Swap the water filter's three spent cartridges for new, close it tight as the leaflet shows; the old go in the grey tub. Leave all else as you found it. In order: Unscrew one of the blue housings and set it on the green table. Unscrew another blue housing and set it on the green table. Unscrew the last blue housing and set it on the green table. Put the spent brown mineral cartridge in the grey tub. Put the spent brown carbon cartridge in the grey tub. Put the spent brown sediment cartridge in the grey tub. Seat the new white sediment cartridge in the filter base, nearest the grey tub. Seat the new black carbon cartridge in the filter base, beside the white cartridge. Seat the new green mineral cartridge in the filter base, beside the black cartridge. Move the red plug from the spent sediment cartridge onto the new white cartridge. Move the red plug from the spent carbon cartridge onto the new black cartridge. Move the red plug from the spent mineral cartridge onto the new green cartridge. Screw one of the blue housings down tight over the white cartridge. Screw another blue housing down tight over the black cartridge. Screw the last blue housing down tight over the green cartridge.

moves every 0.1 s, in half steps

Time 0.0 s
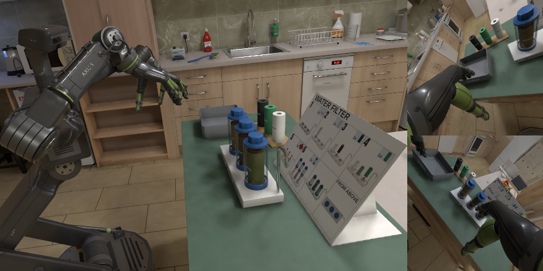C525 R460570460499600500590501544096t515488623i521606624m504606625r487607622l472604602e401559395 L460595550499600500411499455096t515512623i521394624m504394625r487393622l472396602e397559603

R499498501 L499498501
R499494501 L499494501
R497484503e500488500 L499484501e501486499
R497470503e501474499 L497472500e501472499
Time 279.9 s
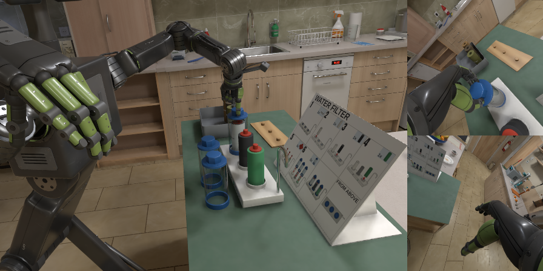C525 R455534327499600501598501481096t515488623i521606624m504606625r487607622l472604602e369524311 L522597509499600500490500400038t516481624i524428625m505428625r490460562l479460556e473531542

L497498500501606499500r500500497l500500498
L497500500500606500500l500500498
L497498500499608499500
L497498500500608497500t501466489r500499497l500499498
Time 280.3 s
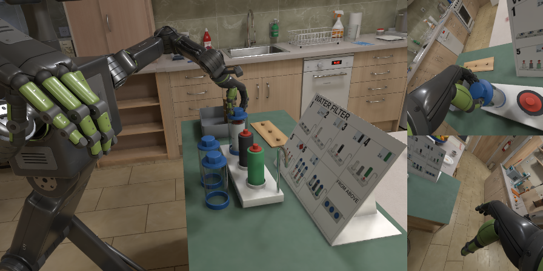C525 R455534327499600501598501481096t515488623i521606624m504606625r487607622l472604602e369524311 L522597509499600500421499439038t516481624i524428625m506428625r490460559l479461553e457537556

L497498500500602497500
L496498499500596497500
L496498499500592497500
L497496500499588499500m500519493r499499499l500499499
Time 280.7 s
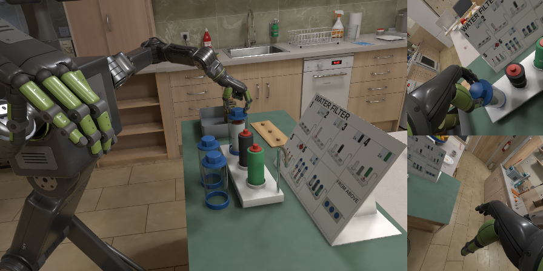C525 R455534328499600501598501480096t515488623i521606624m504606625r487607622l472604602e369524311 L522598509500600501400500509038t515480624i524427625m506427626r491459557l479459552e442547564

L497496500500584500500
L497496500499580499500
L497496500499578499500
L497496500497578500500
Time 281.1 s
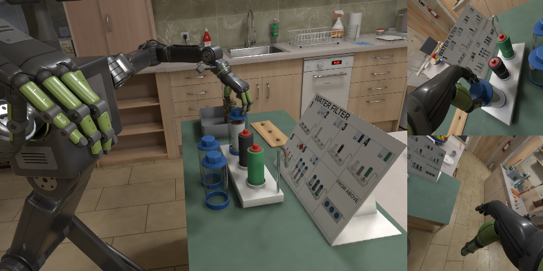C525 R455534328499600501598501480096t515488623i521606624m504606625r487607622l472604602e369524311 L522598509500600501424499565038t514481624i525428625m506427626r490458556l478459551e440548565

L496496501499584501500
L497496500500588500500
L497496500499574501500
L497496500499550501500
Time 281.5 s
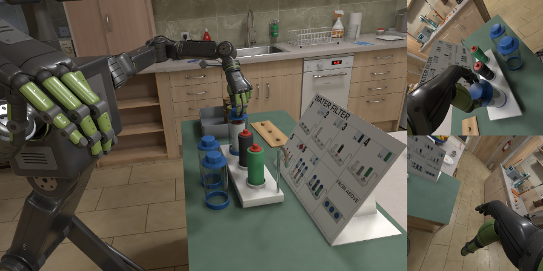C525 R455534327499600501598501480096t515488623i521606624m504606625r487607622l472604602e369524311 L522598509500600501475499597038t514481624i524428625m506427626r490458556l478459551e450544561

L497496500499536501500
L496496501500532500500
L496496501500532500500
L496496501500534500500
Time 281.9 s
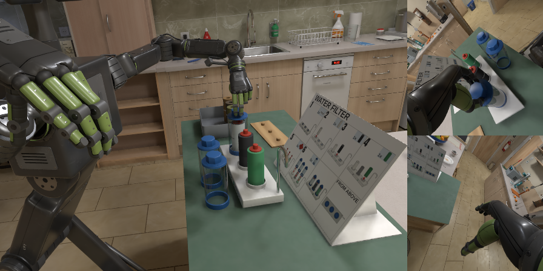C525 R455534327499600501598501480096t515488623i521606624m504606625r487607622l472604602e369524311 L522598509500600501500499600038t516481624i524427625m506428626r490458556l478459551e456543558

L496496501500528500500
L496496501499518501500
L496498501500496500500
Lt498466489i498519495r500499499
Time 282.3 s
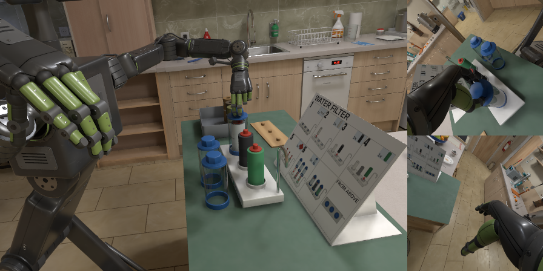C525 R455534327499600501598501480096t515488623i521606624m504606625r487607622l472604602e369524311 L522598509501600500511499599038t518481624i524427625m506428626r490458556l478459551e458543556

hold
hold
hold
L499498501500508500500
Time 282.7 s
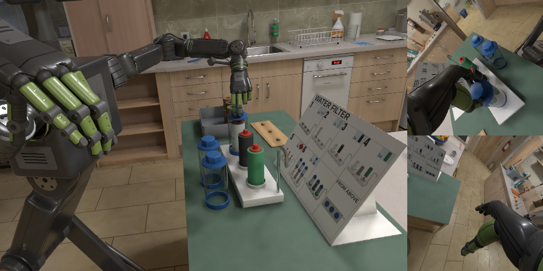C525 R455534327499600501598501481096t515488623i521606624m504606625r487607622l472604602e369524311 L522598509501600501509499600038t517481624i524427625m506428626r490457556l478459551e458543557

L497498500500514500500
L496498501500516500500t497466489
L496498501500518500500
L496498501500520500500
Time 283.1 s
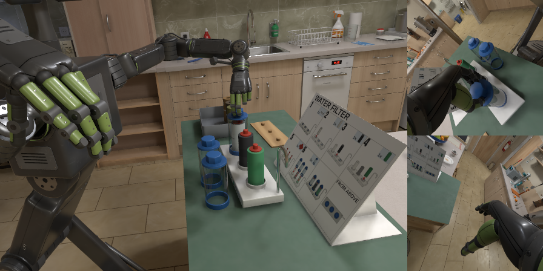C525 R455534327499600501598501480096t515488623i521606624m504606625r487607622l472604602e369524311 L522598509501600501520499598038t518481624i524427625m506428626r490457556l478459551e460543555

L496498501500520500500
L496498501500516500500
L496498501499510501500t495466489
L496498501499508501500
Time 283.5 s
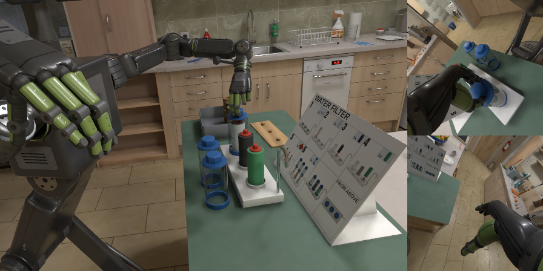C525 R455534327499600501598501480096t515488623i521606624m504606625r487607622l472604602e369524311 L522598509501600500529500596038t519481624i524427625m505429625r490457556l478459551e462542554

L497498500501498499500t493466489
hold
hold
Lt492466489
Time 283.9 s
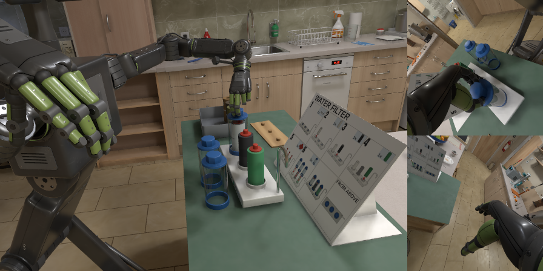C525 R455534327499600501598501481096t515488623i521606624m504606625r487607622l472604602e369524311 L522598509502600501527499596038t518481624i524427625m506429625r490457556l478459551e462543554

hold
Lt495481496i499511498m501510497
Lt500498500i500501500m500501500
Lt500502500i500498500m500498500
L497498503t500503500i500496500m500496500
Lt498508500i500491500m500490500r500501502l500501501
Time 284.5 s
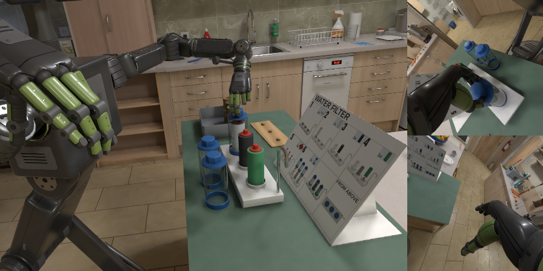C525 R455534327499600501598501480096t515488623i521606624m504606625r487607622l472604602e369524311 L522598509502600501528499596043t519484624i524425625m505426626r490457556l478459551e462542554

Lt497509500i500489500m501488500r500501504l500501503
L499492499t497506500i500494500m501491499r500502507l500502506
L499482499t498501500m501497499l501501505
L493468493499494501500
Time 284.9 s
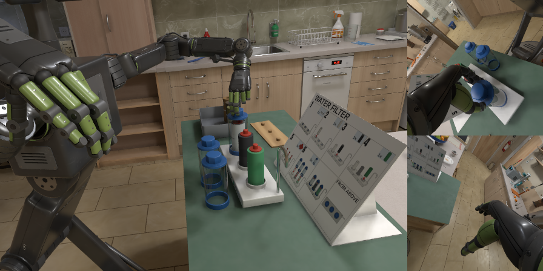C525 R455534328499600501598501480096t515488623i521606624m504606625r487607622l472604602e369524311 L522596509502600501528499596060t516491624i524416625m506415625r490460562l478461556e462542554

L484452482499484501500i500501500m500501500r500500502l501500502
L470454462500468500500t499499500r500500502l500500502
L452472438500446500500r500500502
L440488424499434501500r500500502l500500502
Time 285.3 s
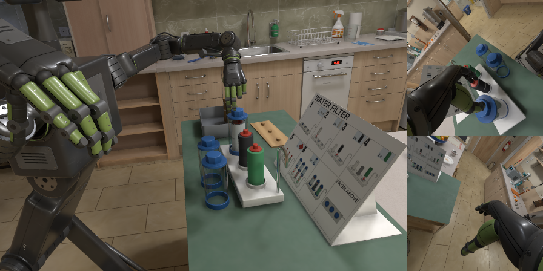C525 R455534328499600501598501481096t515488623i521606624m504606625r487607622l472604602e369524311 L515588499501600501497499600059t515490625i524417625m506416625r490460565l478461558e454542559

L440494421497432500500
L443498424497434500500
L446500430497438503500
L450500434497442503500
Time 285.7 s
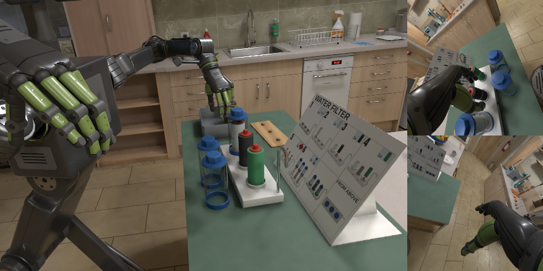C525 R455534327499600501598501480096t515488623i521606624m504606625r487607622l472604602e369524311 L502588482500600501451499587058t515490625i524417625m506416625r490459566l478461559e446545563

L453500437497446500500e510482493
L456498439497448500500e525474489
L466502455497458500500e531476483
L480510475499474501500
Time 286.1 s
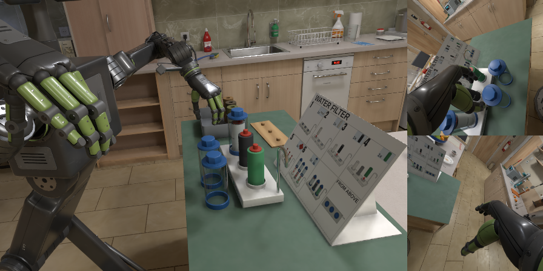C525 R455534327499600501598501480096t515488623i521606624m504606625r487607622l472604602e369524311 L494589471501600500425501566058t515490625i524417625m506416625r490459566l478461559e450541560

L493508490499488501500
L497506497
hold
hold
hold
